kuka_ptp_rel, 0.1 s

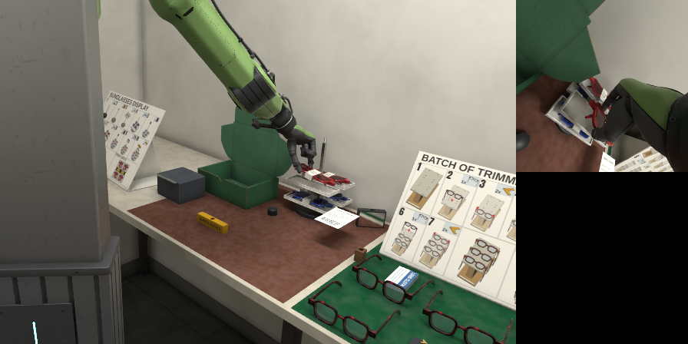R joints 4 42 66 -63 44, 381 -613 157, -33 -23 -91, 61 -80 -2, 25, tips 14 18 125, 15 72 125, 7 45 62, -10 44 55. Torso joints 940. Base. Camera -821 -271 578, 93 -15 -34, -14 -99 7

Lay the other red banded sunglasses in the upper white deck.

PTP_REL {A1 1.00, A2 -0.44, A3 -1.40, A4 0.69, A5 -0.64}
GRIP(9.8)
